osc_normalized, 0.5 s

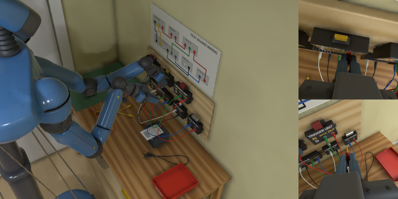R 594 -76 367, 74 -28 -61, -35 -94 0, 10. L 770 99 281, 56 0 -83, 0 -100 0, 10. Base. Camera -58 -1029 1437, 40 62 -68, 84 -54 0

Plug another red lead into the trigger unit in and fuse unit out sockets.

[0.000, 0.000, 0.000, 0.000, 0.000, 0.000, 1.00, -0.042, 0.000, 0.001, 0.000, 0.000, 0.000, 0.99, 0.003, 0.000, -0.001]
